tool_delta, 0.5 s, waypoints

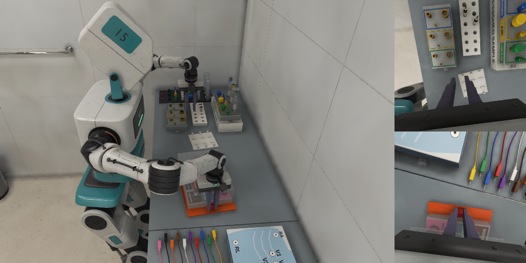R 82 964 820, 0 100 0, -98 0 -21, 16. L -20 826 1391, 0 100 0, 99 0 15, 28. Base. Camera 994, 1 58 82, 100 -2 0

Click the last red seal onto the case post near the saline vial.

R499500500500500500512 L500500500 B500500500
